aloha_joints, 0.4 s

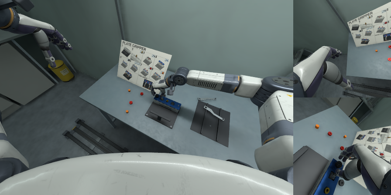R joints 77 41 -96 102 78 -41 -3, 524 -69 95, 1 -1 -100, 43 90 -1, 31, tips 16 24 125, 24 70 125, 6 70 125, -10 40 66, -21 39 59. L joints 64 59 -18 119 70 -113 37, 472 337 413, 0 0 -100, -100 0 0, 96, tips 15 12 123, 21 -106 124, 4 -106 125, -13 -107 122, -28 -104 102. Torso joints 776. Camera 122 1 627, 58 1 -82, 1 -100 0
[1.110, 1.035, -0.312, 2.072, 1.229, -1.967, 0.641, 1.00, 0.015, 0.012, 0.123, 0.021, -0.106, 0.124, 0.004, -0.106, 0.125, -0.013, -0.107, 0.122, -0.028, -0.104, 0.102, 1.343, 0.721, -1.678, 1.780, 1.363, -0.721, -0.051, 0.33, 0.016, 0.024, 0.125, 0.024, 0.070, 0.125, 0.006, 0.070, 0.125, -0.010, 0.040, 0.066, -0.021, 0.039, 0.059, 0.776]

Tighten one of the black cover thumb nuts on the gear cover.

[1.108, 1.036, -0.312, 2.073, 1.229, -1.966, 0.641, 1.00, 0.015, 0.012, 0.123, 0.021, -0.106, 0.124, 0.004, -0.106, 0.125, -0.013, -0.107, 0.122, -0.028, -0.104, 0.102, 1.309, 0.596, -1.581, 1.482, 1.938, -1.038, -1.112, 0.33, 0.016, 0.024, 0.125, 0.024, 0.071, 0.125, 0.006, 0.071, 0.125, -0.010, 0.040, 0.066, -0.021, 0.039, 0.059, 0.776]
